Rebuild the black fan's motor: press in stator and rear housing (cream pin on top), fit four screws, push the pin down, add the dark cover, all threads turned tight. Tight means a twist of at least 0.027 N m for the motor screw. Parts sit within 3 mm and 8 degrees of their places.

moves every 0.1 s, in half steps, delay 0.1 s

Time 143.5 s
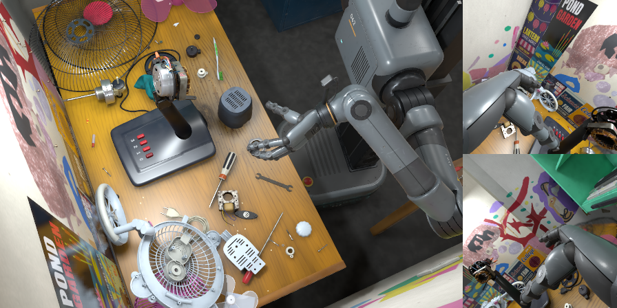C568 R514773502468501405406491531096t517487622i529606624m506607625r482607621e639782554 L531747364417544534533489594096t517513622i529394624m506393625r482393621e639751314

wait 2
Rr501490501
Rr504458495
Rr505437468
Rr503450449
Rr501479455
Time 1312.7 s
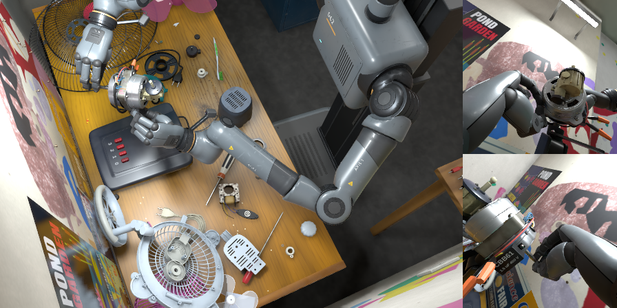C568 R428746392478586454480450416002t517537623i524556625m506556624r486543556e504738495 L452755378418489555533570563000t518465608i524448608m506456566r487459557e578780328

Lt501487493i499511493r500499499
Lt501496498i500504498m500500501r500500501
L498498503502500501500t500501500i500499500
L500500504524502498500t500502500
L500504504551506496500t500502500i500497500
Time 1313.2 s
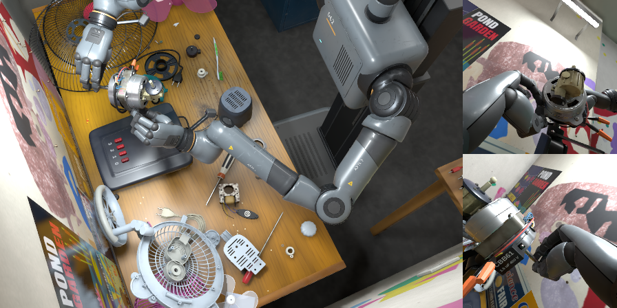C568 R428746392478586454480450416002t517537623i524556625m506556624r486543556e504738495 L452755378418485555533566568000t518465607i524448608m506456566r487459558e578782329

L501506505563506496500t500503500i500496500
L502506504560504497500t500506500i501493500m500500502r500501501e491536534
L501504503539502501500t499506501m500500505r500501504
Lt499501501i500496501m500500506r500501506
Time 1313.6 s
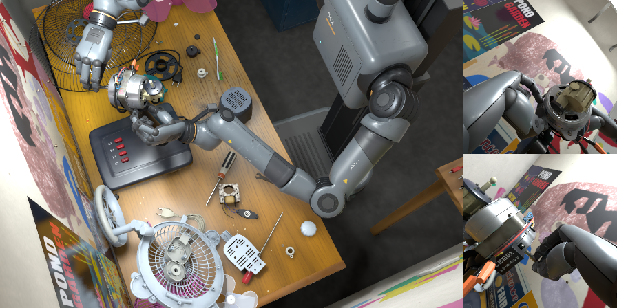C568 R428746392478586453480449416002t517537623i524556625m506556624r486543556e504738495 L452755378419467548537534586006t518471607i525441608m506456568r487460560e576789336

L501500498503500499500t499498501m500500505r500500506
Lt500497500m500500504r500500504
hold
Rt502517494m500494498 L500500500501500498500t500497500i500503500r500500501
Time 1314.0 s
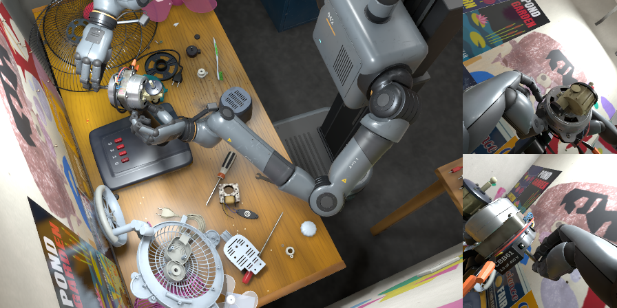C568 R428746392478586454480450416002t517537623i524556625m506556624r486543556e504738495 L452755378419466547537533587004t517469608i525439609m506456574r487460566e576789336

L501498503508492491500t500495500i499505500r500500501
L500496504515484483500i500505500
L498496503511486486500i499505500
L496498502503492490500t501497500i500505500
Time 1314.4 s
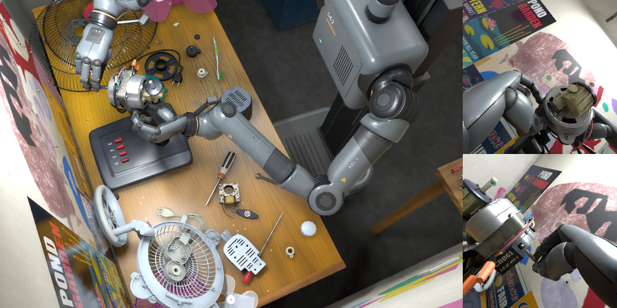C568 R428746393478586454480450416002t516537623i524556625m506555625r486543556e504738495 L452755378413471539533523592000t517465608i525445609m506456574r487460567e575789337

Lt501497500i500505500
L496498500496500500500t500496500i500500499
L496498500479504504500t500498499i500503498
L494496499460506508500t501492496i499509494m500500498r500500498
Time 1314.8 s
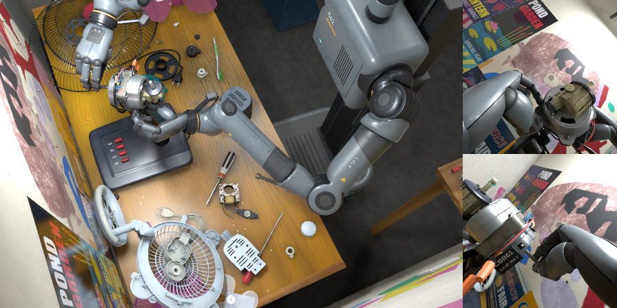C568 R428746393478586454480450416002t516537623i524556625m506555625r486543556e504738495 L452755378412474540532528590000t517463608i525446609m506456574r487460567e575788336

L495494497450506509500t502487493i499515490m500500497r500500497
L497494498447506510500t503484492i499516489m500500497r500500497
L496494500449506511500t503484491m500500497r500500497e505466473
L496494500453506509500m500500497r500500497
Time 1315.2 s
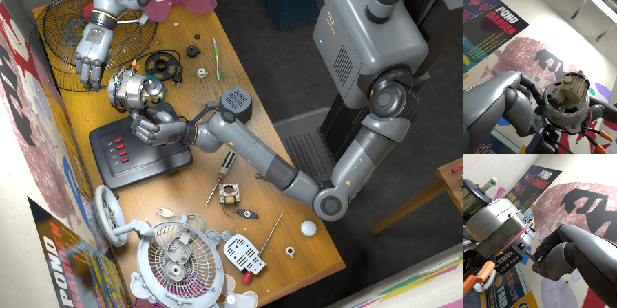C568 R428746392478586454480450416002t516537623i524556625m506555625r486543556e504738495 L452755378416484552533561572000t517464608i524447609m506456571r487460563e577782330

L496496502469504505500m500500497r500500497
L496496502m500500497r500500497
hold
Lt502483490m500500497r500499497
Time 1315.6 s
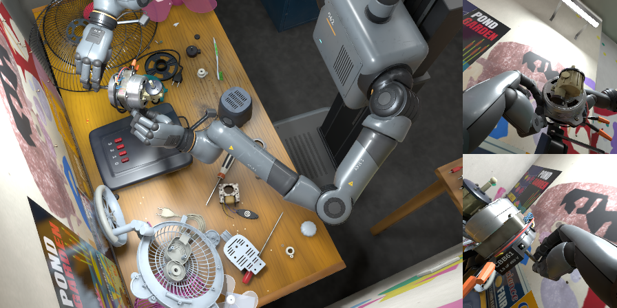C568 R428746392478586454480450416002t516537623i524556625m506555625r486543556e504738495 L452755378417489555533570563000t518465608i524448609m506456567r487460559e578780327

Lt501487493i499511493m500500498r500499499
L497498505497500501500t501495498i500504498m500500501r500500501
L498498503502502501500t500501500i500499500
L498500503524504498500t500502500
L500502504550504498500t500503500i500497500
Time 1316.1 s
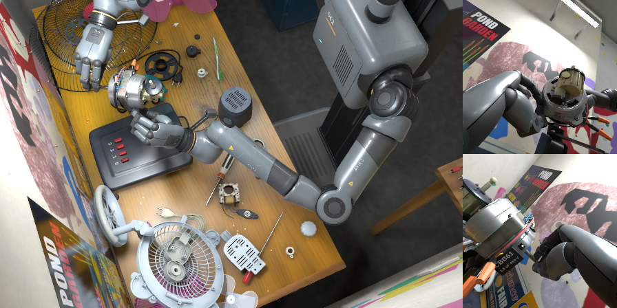C568 R428746392478586454480450416002t516537623i524556625m506555625r486543556e504738495 L452755378418488556533569565000t518465608i524448609m506456567r487459559e578781329

L501504505563504496500t500503500i500497500
L501506505562504498500t500506500i501493500m500500501r500500501
L501504503539504498500m500500504r500500504
L500502500514502499500t499502500m500500505r500500505
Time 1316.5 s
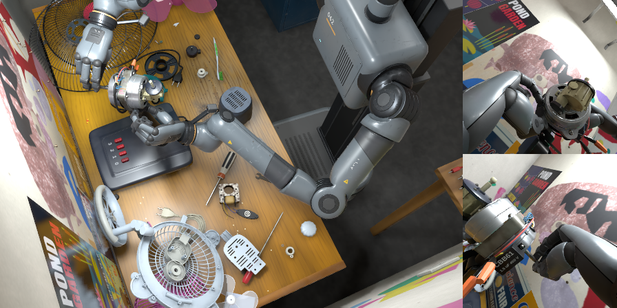C568 R428746392478586453480449416002t516537623i524556625m506555625r486543556e504738495 L452755378419467548537535586004t518470607i525442609m506456568r487460560e576789336

Lt499498500m500500505r500500505
Lt500497500i500499500
L501500503501498498500i500502500m500500503r500500502
L501500503510492492500t500495500i499505500
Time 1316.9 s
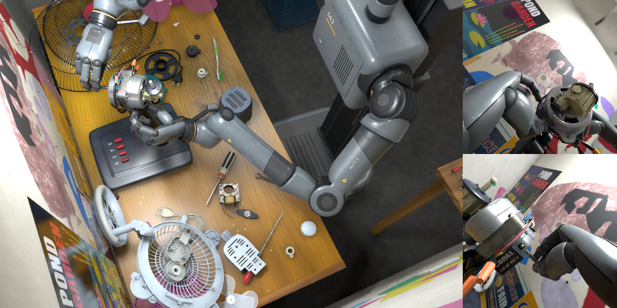C568 R428746392478586453480450416002t516537623i524556625m506555625r486543556e504738495 L452755378419466548537533587005t517469607i525439609m506456574r487460566e576789336

L501498503516488486500m500500501
L500498504512490488500i500505500
L499498502502494492500t500497500i499505500
L497500501499494495500t500497500i499505500
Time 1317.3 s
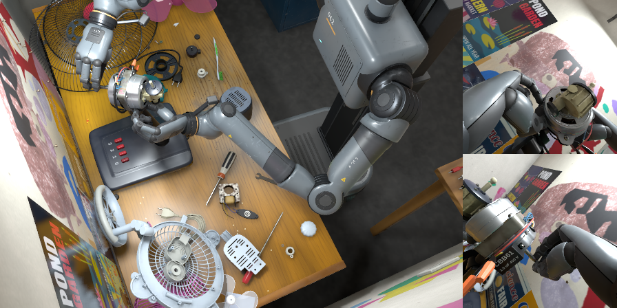C568 R428746393478586454480450416002t516537623i524556625m506555625r486543556e504738495 L452755379413469539533523591000t517465607i525445609m506456575r487460567e575789337

L497500501499496495500t500497501i500499500
Rt504517494m500494497 L496500502t501498499i500503498m500500499
L495500501496500500500t501492496i499509494m500500497r500500498
L497498498479502504500t502487493i499515490r500500497
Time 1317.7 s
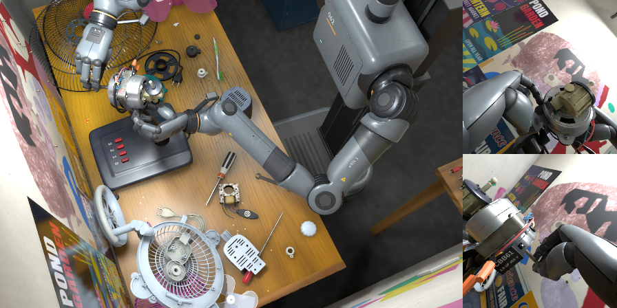C568 R428746393478586454480450416002t516537623i524556625m506555625r486543556e504738495 L452755378412472538532523592000t517464607i525446609m506456575r487460567e575789337

L497496498460506508500t503485492i499516489m500500497r500500497
L495496497452506510500t503484492i499516489m500500497r500500497
L497496498450506509500i499516489m500500497r500500497e506468471
L496494500448508508500t503484491m500500497r500500497
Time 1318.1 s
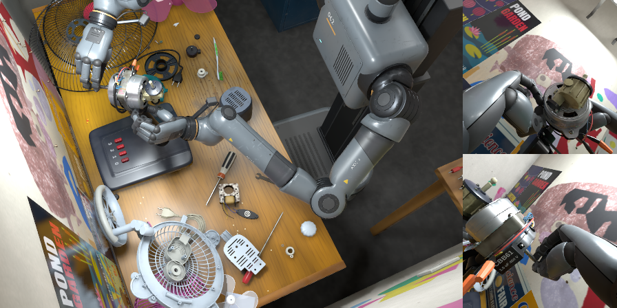C568 R428746393478586454480450416002t517537623i524556625m506555624r486543556e504738495 L452755378414479547533549581000t517464607i524447609m506456570r487460562e577784331

L496494500450508509500m500500497r500500497
L496496502468504506500
L496496502m500500497r500499497
hold
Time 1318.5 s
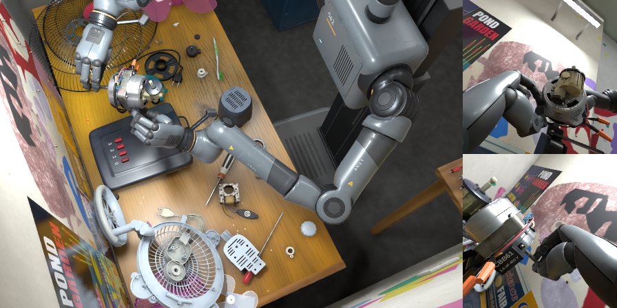C568 R428746392478586454480450416002t517537623i524556625m506555624r486543556e504738495 L452755378417489555533570563000t518464608i524448609m506456567r487459559e578780328

hold
Lt501491495i500508495
L498498503502502501500t500499500i500501500m500500501r500501501
L498500503524504498500t500501500i500499500
L500502504551504496500t500502500i500498500
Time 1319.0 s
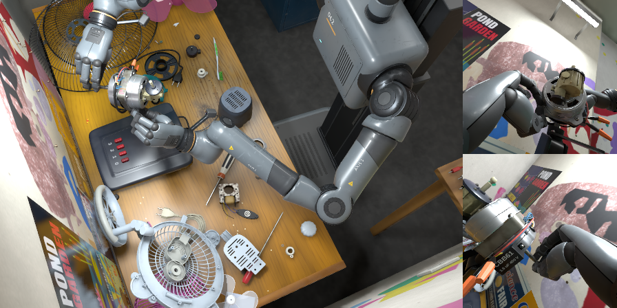C568 R428746392478586454480450416002t517537623i524556625m506555624r486543556e504738495 L452755378418488556533569565000t518465608i524448609m506456566r487459558e578782329

L501504505563504496500t500503500i500497500
L501506505561504500500t500504500i500496500e490536536
L501504503539504501500t500506500i501493500m500500504r500500503
L500502500514502499500t500504500m500500506r500500505
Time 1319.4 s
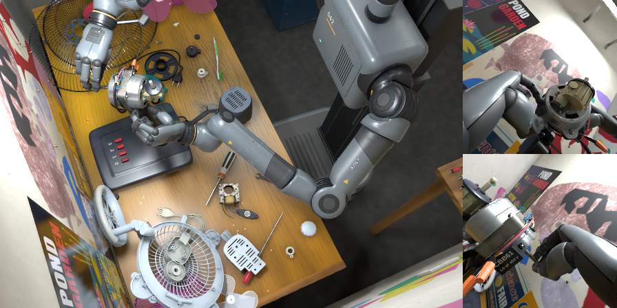C568 R428746392478586453480449416002t517537623i524556625m506555624r486543556e504738495 L452755378419467548537535586002t518468607i525444609m506456566r487460558e576789335

Lt500501500m500500506r500501506
Lt500498500m500500504r500500505
L502498501501498498500i500503500m500500503r500500504
L501498503510492492500t500495500i500505500
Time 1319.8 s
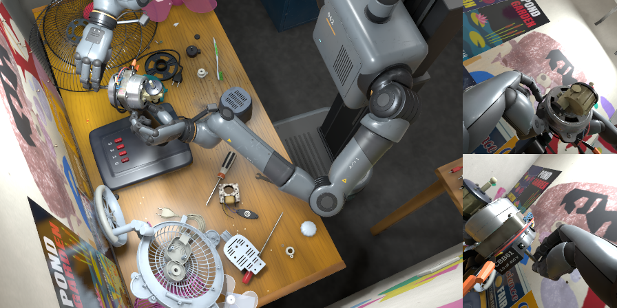C568 R428746392478586453480450416002t517537623i524556625m506555624r486543556e504738495 L452755378419466548538533587005t518470607i525439609m506457573r487460565e576789335

L500498504516488486500
L500500504512490488500t500496500i500505500
L501500503502494492500i499505500
L499498502499496495500t499498501i499505500
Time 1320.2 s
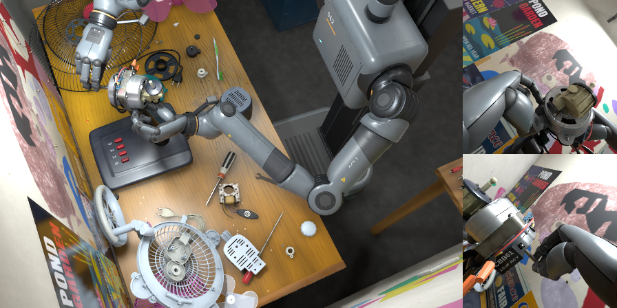C568 R428746392478586453480450416002t517537623i524556625m506555624r486543556e504738495 L452755378413469539533523591000t518465607i525445609m506457575r487460567e575789337

L497498501499496495500t499497501i500500499
Lt500499499i500503498
L496500500496500500500t501493496i499509494m500500498r500500498
L496498500479502504500t502487493i499515491m500500497r500500497
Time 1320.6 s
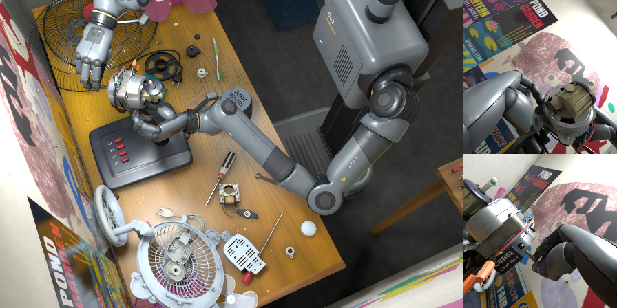C568 R428746393478586454480450416002t517537623i524556625m506555624r486543556e504738495 L452755378411472538532523592000t517464607i525446609m506457575r487460567e575788336

L497498498460504508500t503484492i499516490m500500497r500500497
L497496498452508510500i499516489m500500497r500500497
L497496498450508509500m500500497r500500497
L496496500450506509500t503483491m500500497r500500497
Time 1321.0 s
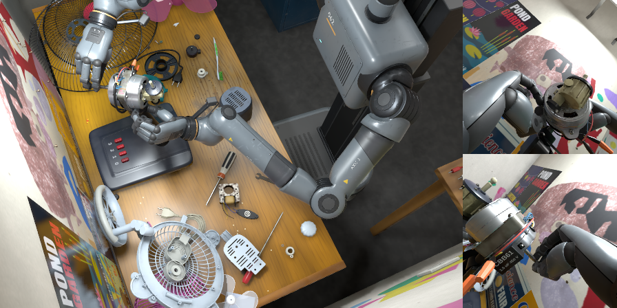C568 R428746392478586454480450416002t517537623i524556625m506555624r486543556e504738495 L452755378415479548533549580000t517464607i524448609m506456570r487460563e577784331

L496494500453506509500m500500497r500500497
L496496502468504506500
L496498502m500500497r500499497
hold
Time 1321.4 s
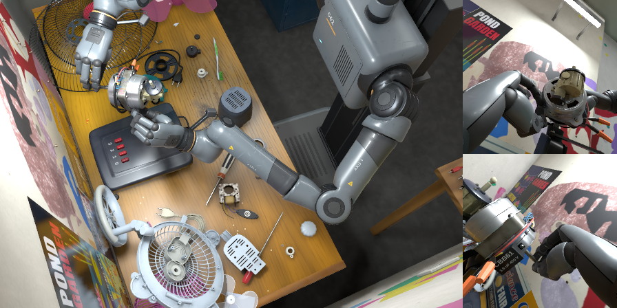C568 R428746392478586454480450416002t517537623i524556625m506555624r486543556e504738495 L452755378417489555532570563000t518465608i524448609m506456567r487460559e578781328

L497498505498500499500
Lm500499498r500499499
hold
Lt501487493i499511493
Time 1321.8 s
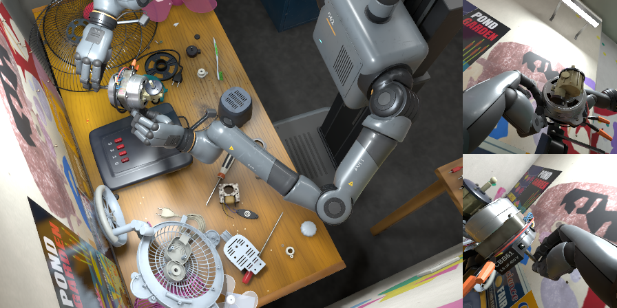C568 R428746392478586454480450416002t517537623i524556625m506555624r486543556e504738495 L452755378417489555533570563000t518465608i524448609m506455564r487458557e578781328

Lt501495498i500504498m500501501
L498498503502502501500t500501500i500499500r500501500
L498500503524504498500t500502500
L500504504550504498500t500503500i500497500e492528525
L501506505563506496500t500503500i500497500
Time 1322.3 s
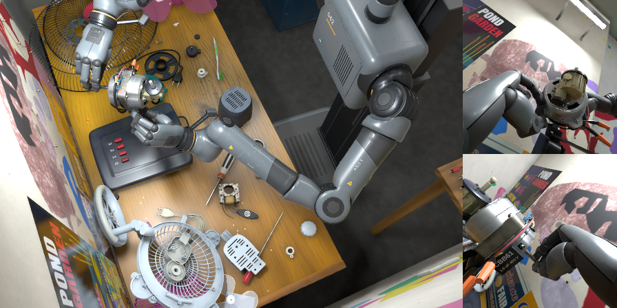C568 R428746392478586454480450416002t517537623i524556625m506555624r486543556e504738495 L452755378418480554535558574000t518466607i524447609m506456565r487459557e577784330

L501506505562506498500t500506500i501493500m500500502r500500502
L501504503540502499500i501493500m500500506r500501505
Lt499502500m500500506r500501506
Lt499498500i500498500m500500506r500501506
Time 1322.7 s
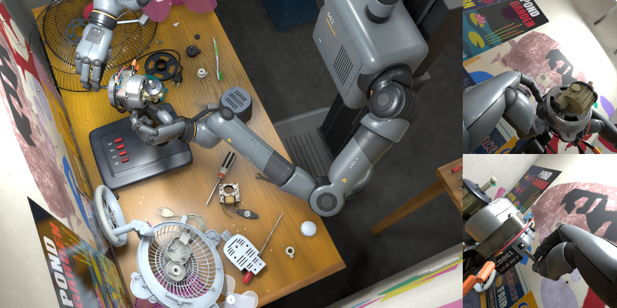C568 R428746392478586453480449416002t517537623i524556625m506555624r486543556e504738495 L452755378419466548537533587007t518471607i525439609m506457570r487460562e576789336

Lm500500504r500500505
L503500499501500498500t500498500i500503500m500499503
L502498501510494492500t500495500i499505500
Rt502517494 L500498504516488486500m500500501
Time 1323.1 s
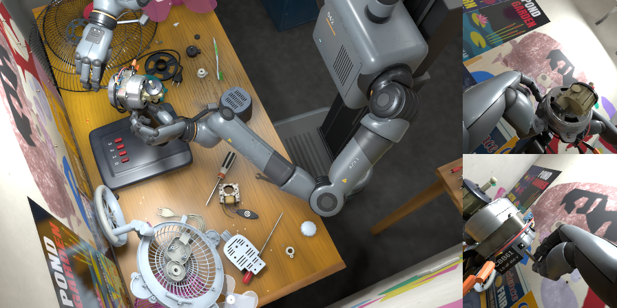C568 R428746392478586454480450416002t517537623i524556625m506555624r486543556e504738495 L452755378417467545536529588003t517468607i525442609m506456574r487460566e576789336

L500500507512488488500i499505500
L500500504502492492500t500498500i500505500
L497498501499496495500t500498500i500505500
L497498501499498495500t500497501i500501500
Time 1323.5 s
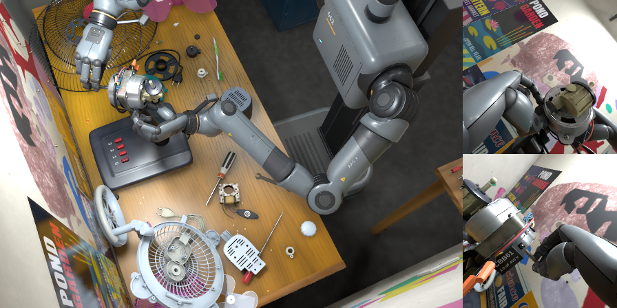C568 R428746392478586454480450416002t516537623i524556625m506555624r486543556e504738495 L452755378412471538532523592000t517464607i524447609m506456575r487460566e575789337

L497498501499498497500t500499499i500503498
L496498500496500500500t501492496i499509494m500500497r500499498
L496498500479502504500t502487493i499514490r500500497
L497496498460506508500t503485492i499515489m500500497r500500497
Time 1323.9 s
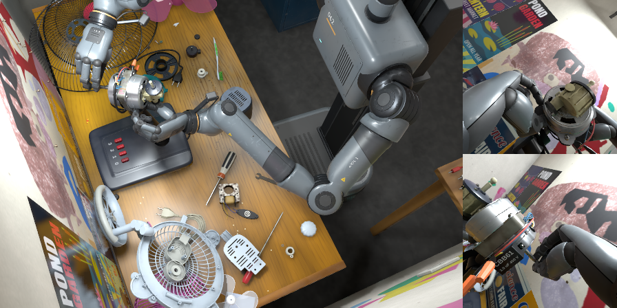C568 R428746392478586454480450416002t516537623i524556625m506555624r486543556e504738495 L452755378412474540532528590000t517464607i524447609m506456572r487459565e575788336

L497496498452508510500t503484492i499516489m500500497r500500497
L497496498450506509500m500500497r500500497
L497494498447506510500m500500497r500500497
L496494500450506509500m500500497r500500497
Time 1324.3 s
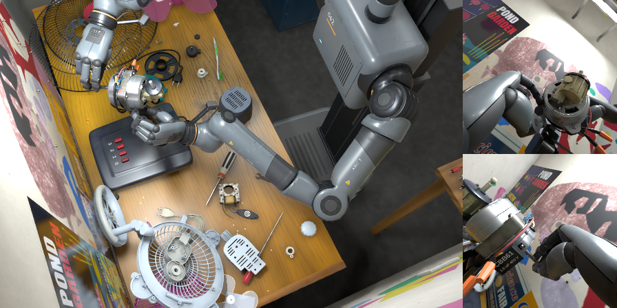C568 R428746392478586454480450416002t516537623i524556625m506555624r486543556e504738495 L452755378416484552533561572000t517464607i524447609m506456569r487460561e577783330

L497496501469504505500
L496498502489502503500t503483491m500500497r500499498e497486493
hold
hold
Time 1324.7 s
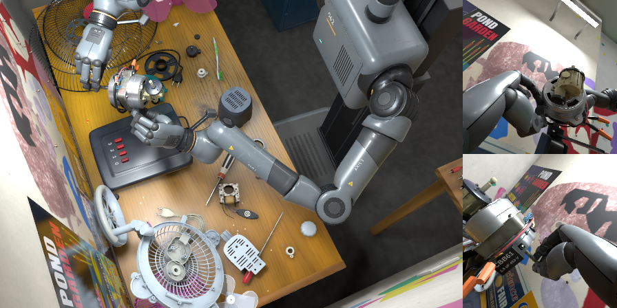C568 R428746392478586454480450416002t516537623i524556625m506555624r486543556e504738495 L452755378417489555533571563000t518464608i524448609m506456565r487459558e578780328

Lt501487493i499511492m500499499r500499499
L498498503503502499500t501495498i500504498m500499500r500500499
L498500503524504498500t500501500i500499500m500500501r500501501
L500502504549504497500t500502500r500501501
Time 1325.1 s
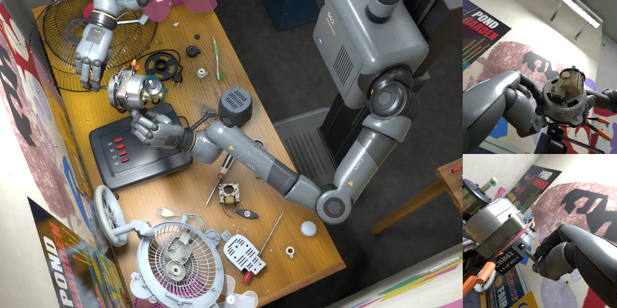C568 R428746392478586454480450416002t516537623i524556625m506555624r486543556e504738495 L452755378418485555534565568000t518465608i524448609m506456565r487459558e578781329

L500504504563504496500t500503500i500497500
L501504505562506498500t500503500i500497500
L502504504540504499500t501506501i501493500m500500501r500500501
Lt500506501m500501505r500500505
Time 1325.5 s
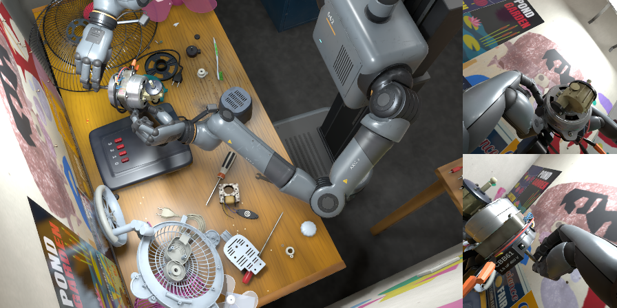C568 R428746392478586453480449416002t516537623i524556625m506555624r486543556e504738495 L452755378419467548538534586002t518468607i525443609m506456566r487459559e576789336

Lt500503500m500500506r500501506
Lt499498500m500500506r500500506
L500500500501498498500i500503500m500500505r500500504
L499500502510492492500t500495500i500505500m500500503
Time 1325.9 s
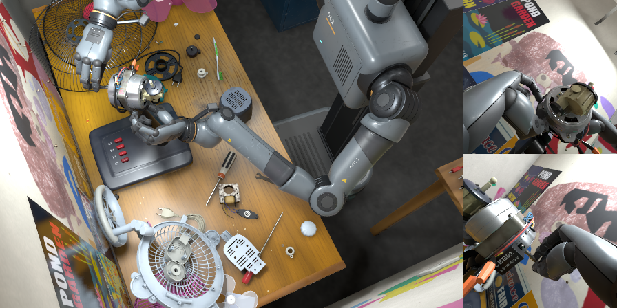C568 R428746392478586453480450416002t516537623i524556625m506555624r486543556e504738495 L452755378418467547537532587005t517470608i525440609m506457573r487460566e576789336

L500498504516488486500t500495500
L500498504512490488500i499505500
L499498502504494493500t500497500i500505500
L497498501499496495500t500497500i499505500
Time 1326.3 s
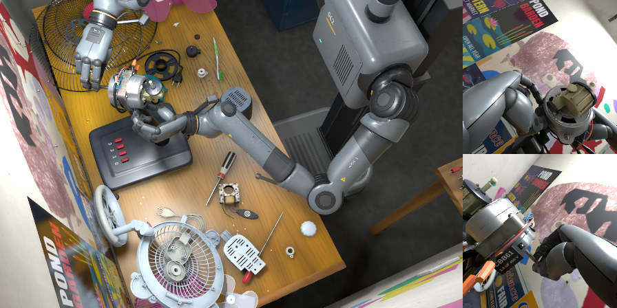C568 R428746393478586454480450416002t516537623i524556625m506555624r486543556e504738495 L452755378413470539533523592000t517465608i525446609m506456575r487460567e575790337

L497498501499496495500t500496500i500500499
Rt504517493i499490496m500494497 L496498502t500496500i500499499
L496498502496500500500t501498498i500505497
L497496498478502505500t501493496i499512494m500500497r500500498
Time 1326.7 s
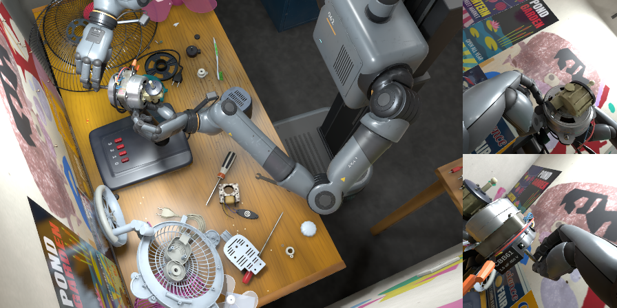C568 R428746393478586454480450416002t517537623i524556625m506555624r486543556e504738495 L452755378412473538532523592000t517463607i525445609m506456575r487460567e575789337

L495496497460506508500t503487493i499517489r500500497
L497496498450506509500t503484492i499517489m500500497r500500497
L497496498448506508500m500500497r500500497e507468469
L496494500448508508500m500500497r500500497
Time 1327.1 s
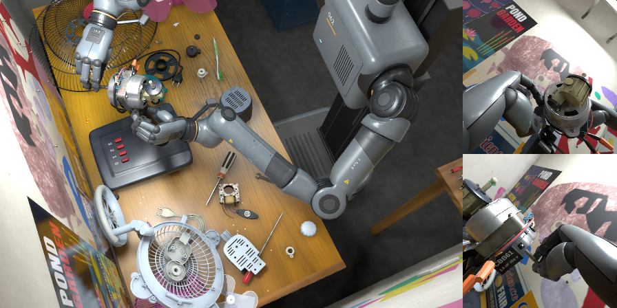C568 R428746392478586454480450416002t517537623i524556625m506555624r486543556e504738495 L452755378415481549533553578000t517464607i524448609m506456571r487460563e577784331

L496494500453508509500m500500497r500500497
L496496502470504507500m500500497r500500497
hold
L497498505496500500500m500500497r500499497
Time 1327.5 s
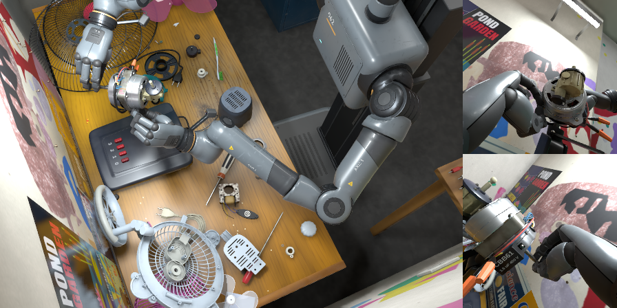C568 R428746392478586454480450416002t517537623i524556625m506555624r486543556e504738495 L452755378417488555533570563000t517465608i524448609m506456567r487460559e578781328

hold
hold
Lt502487493i499512492m500499499r500499499
L497498505502502501500t501495498i500504498m500499500r500500501
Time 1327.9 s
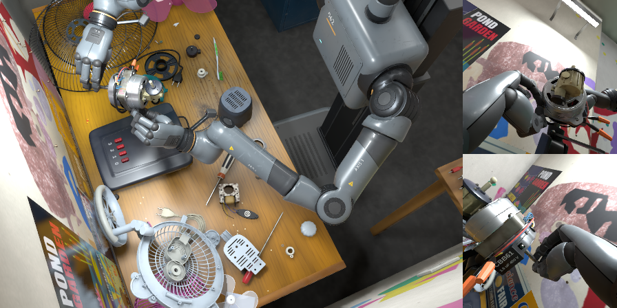C568 R428746392478586454480450416002t517537623i524556625m506555624r486543556e504738495 L452755378417489555533570563000t517465608i524448609m506456565r487458557e578780328

L498500503524504498500t500501500i500499500m500500501
L500504504550504498500t500502500
L501504505563504496500t500503500i500497500e490538536
L501504505560504497500t500504500i500497500
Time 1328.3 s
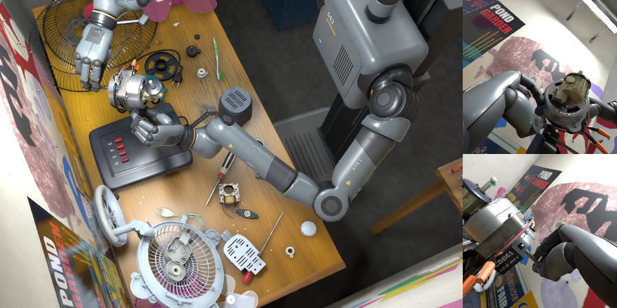C568 R428746392478586453480450416002t517537623i524556625m506555624r486543556e504738495 L452755378418474552536548580000t517466607i524447609m506456566r487459558e577786333

L501504503538502500500t500507501i501493500m500500501r500501501
L500502500514500499500i501493500m500501505r500501504
Lt500502500m500500506r500501506
R501500498 Lt500498500i500498500m500500506r500500506
